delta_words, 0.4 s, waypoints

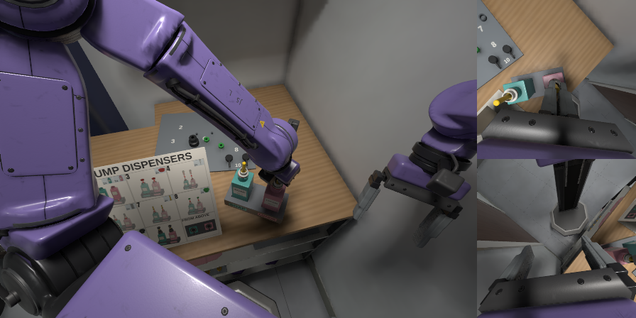R 274 388 135, -22 88 -42, -89 0 46, 94. L 110 492 302, 24 94 26, 74 -1 -67, 9. Base. Head 28 54. Camera 699, 0 81 59, 100 0 0

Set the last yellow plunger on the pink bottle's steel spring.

R right 0 L up 3 open 12 B500500500
